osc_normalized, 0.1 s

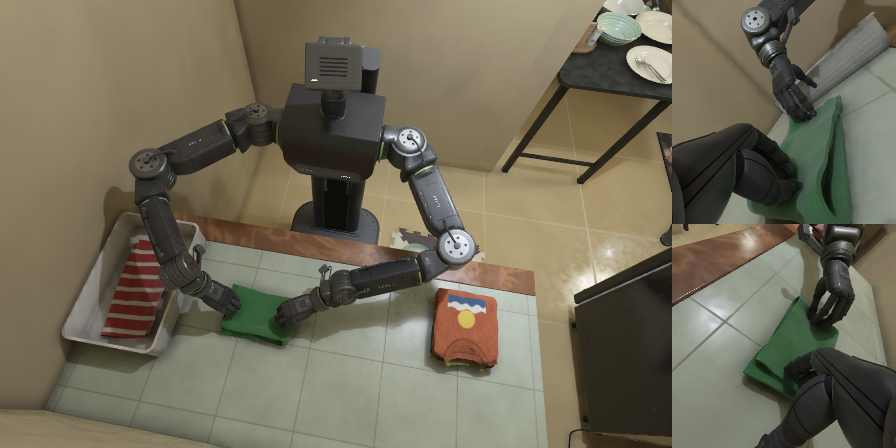R 526 -223 904, -4 -27 -96, 14 95 -28, 81, tips 13 -11 103, 18 89 104, 3 89 105, -11 90 102, -24 88 86. L 538 -41 888, 22 -38 -90, -45 78 -44, 6, tips 13 -30 104, 18 -48 106, 3 -49 105, -10 -49 102, -24 -51 92. Base. Camera 760 122 1909, -46 -7 -89, -18 98 2

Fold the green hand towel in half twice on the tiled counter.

[0.001, -0.005, 0.027, 0.022, -0.003, 0.000, -1.00, 0.000, 0.000, 0.000, 0.000, 0.000, 0.000, 0.000, 0.000, 0.000, 0.000, 0.000, 0.000, 0.000, 0.000, 0.000, 0.000, 0.000, 0.000, 0.000, 0.000, 0.000, 0.71, 0.000, 0.000, 0.000, 0.000, 0.000, 0.000, 0.000, 0.000, 0.000, 0.000, 0.000, 0.000, 0.000, 0.000, 0.000, 0.000, 0.000, 0.000]
